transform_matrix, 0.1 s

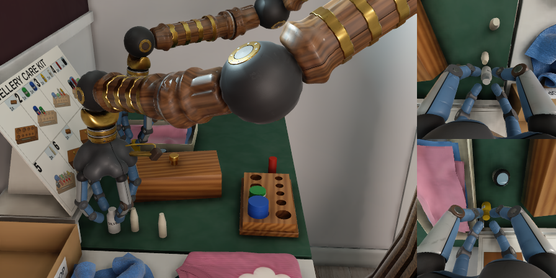R 772 -240 71, 13 0 -99, 70 70 9, 27, tips 0 -24 179, 24 0 178, 0 23 179, -24 0 179. L 756 108 59, 0 0 -100, -71 71 0, 41, tips 0 30 179, 31 0 179, 0 -30 179, -31 0 179. Base. Camera 491 952 652, 5 -90 -44, -100 -5 -1
right matrix: -0.699 0.703 0.128 0.772 0.709 0.705 0.002 -0.240 -0.089 0.093 -0.992 0.071; gripper: 0.027; thumb: 0.000 -0.024 0.179; index: 0.024 0.000 0.178; middle: 0.000 0.023 0.179; ring: -0.024 0.000 0.179
left matrix: -0.706 -0.708 0.005 0.756 -0.708 0.706 0.000 0.108 -0.003 -0.003 -1.000 0.059; gripper: 0.041; thumb: 0.000 0.030 0.179; index: 0.031 0.000 0.179; middle: 0.000 -0.030 0.179; ring: -0.031 0.000 0.179
base: 0.000 0.000 0.000

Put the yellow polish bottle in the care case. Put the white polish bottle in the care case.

right matrix: -0.699 0.704 0.129 0.772 0.710 0.704 0.002 -0.240 -0.089 0.093 -0.992 0.068; gripper: 0.028; middle: 0.000 0.024 0.179
left matrix: -0.706 -0.708 0.005 0.756 -0.708 0.706 0.000 0.109 -0.004 -0.004 -1.000 0.052
